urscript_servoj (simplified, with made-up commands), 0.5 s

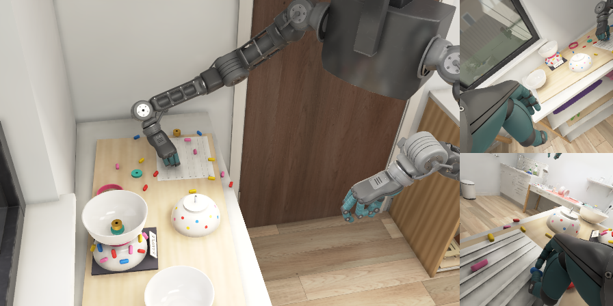R joints 20 38 0 51 73 -95 -90, 439 -473 24, -23 11 -97, 34 94 2, 0, tips 17 35 106, 19 57 108, 6 44 67, -10 40 59. L joints 32 51 -22 115 66 -79 -2, 518 242 313, 0 0 -100, -77 64 0, 40, tips 15 -19 125, 23 -74 125, 6 -74 125, -10 -40 66. Torso joints 458. Base. Camera 1408 492 1183, -62 -46 -63, -62 78 4
right: servoj([0.3505, 0.6608, -0.0023, 0.8935, 1.2826, -1.6524, -1.5792])
right: rq_move(254)
right: set_thumb([0.017, 0.035, 0.106])
right: set_index([0.019, 0.057, 0.108])
right: set_middle([0.006, 0.044, 0.067])
right: set_ring([-0.010, 0.040, 0.059])
left: servoj([0.5547, 0.8966, -0.3904, 2.0117, 1.1603, -1.3789, -0.0397])
left: rq_move(148)
left: set_thumb([0.015, -0.019, 0.125])
left: set_index([0.023, -0.074, 0.125])
left: set_middle([0.006, -0.074, 0.125])
left: set_ring([-0.010, -0.040, 0.066])
set_torso([0.458])
set_base([0.000, 0.000, 0.0000])

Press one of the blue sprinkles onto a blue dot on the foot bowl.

right: servoj([0.2287, 0.6753, 0.0296, 1.1873, 1.2663, -1.6292, -1.4093])
right: rq_move(255)
right: set_thumb([0.018, 0.037, 0.105])
right: set_index([0.019, 0.055, 0.107])
right: set_ring([-0.010, 0.042, 0.059])
left: servoj([0.5545, 0.8978, -0.3895, 2.0113, 1.1613, -1.3792, -0.0408])
left: rq_move(149)
left: set_thumb([0.015, -0.019, 0.124])
left: set_middle([0.006, -0.075, 0.125])
set_base([0.000, 0.000, -0.0001])
